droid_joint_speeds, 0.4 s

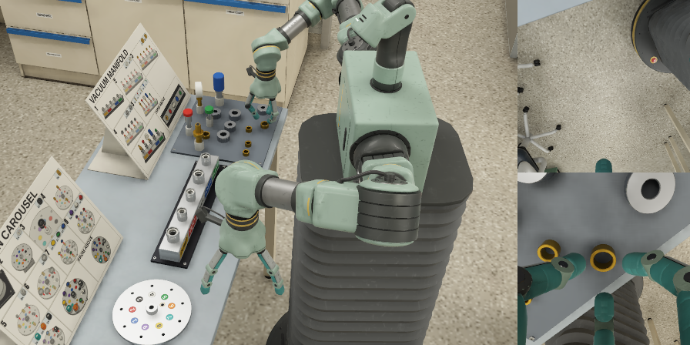R joints 58 92 -89 122 -127 75 9, 277 -473 905, 0 0 -100, -100 -5 0, 36, tips 0 -26 147, 23 13 147, -22 13 146. L joints -10 126 11 129 -84 80 -72, 326 358 1162, 0 0 -100, 0 -100 0, 142, tips 0 82 147, 71 -41 147, -71 -41 147. Torso joints 456. Base. Camera 298 1178 2190, 0 -73 -68, -100 -1 1

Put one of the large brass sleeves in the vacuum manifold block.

[-0.09, -0.08, -0.07, -0.09, -0.05, -0.17, 0.10, 0.76, 0.000, 0.006, 0.000, -0.005, -0.003, 0.000, 0.004, -0.003, 0.000, 0.00, 0.00, 0.00, 0.00, 0.00, 0.00, 0.00, 0.00, 0.000, 0.000, 0.000, 0.000, 0.000, 0.000, 0.000, 0.000, 0.000, 0.000, 0.000, 0.000, 0.000]
